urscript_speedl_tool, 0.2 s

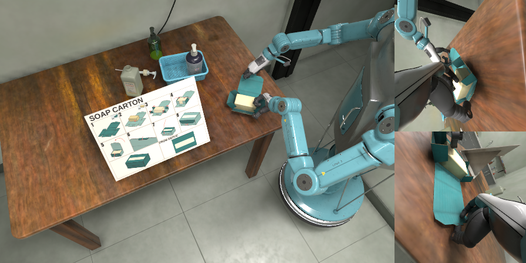R 249 1083 971, -19 96 21, -84 -5 -54, 9, tips 17 30 107, 18 63 107, 6 44 74. L 235 1035 736, -63 77 4, -16 -8 -98, 37, tips 15 -12 113, 15 -83 113, 6 -44 74. Base. Camera 1083, -1 86 52, 100 1 0

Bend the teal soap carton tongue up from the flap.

speedl(in_tool([0.000, -0.007, 0.005, 0.21, 0.00, -0.01]), a=5) # right
rq_move(241) # right
set_thumb([0.005, 0.006, -0.007]) # right
set_index([-0.002, -0.002, 0.005]) # right
set_middle([0.000, 0.000, 0.000]) # right
speedl(in_tool([0.000, 0.000, 0.000, 0.00, 0.00, 0.00]), a=5) # left
rq_move(156) # left
set_thumb([0.000, 0.000, 0.000]) # left
set_index([0.000, 0.000, 0.000]) # left
set_middle([0.000, 0.000, 0.000]) # left
set_base([0.000, 0.000, 0.00])
